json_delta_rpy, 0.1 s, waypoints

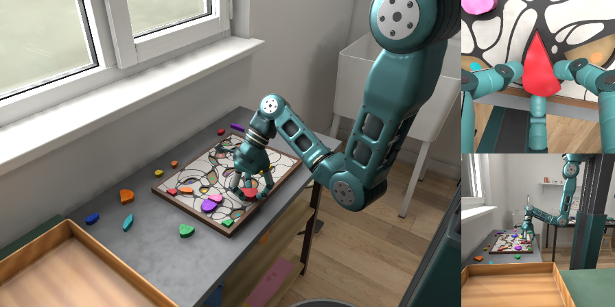R 365 -11 819, 0 0 -100, -30 -95 0, 35, tips 0 -26 153, 23 13 152, -22 13 152. Base. Camera -17 576 1447, 49 -65 -58, -80 -60 -1

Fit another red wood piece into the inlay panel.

{"arm": {"position": {"x": 0.0, "y": 0.0, "z": -1.1}, "grip": 0.14, "thumb": {"thumb_x": 0.0, "thumb_y": 3.9, "thumb_z": -1.3}, "index": {"index_x": -4.8, "index_y": -2.9, "index_z": -1.9}, "middle": {"middle_x": 4.6, "middle_y": -2.8, "middle_z": -1.8}}, "base": {"forward": 0.2, "left": 0.0, "turn_left": -0.1}}
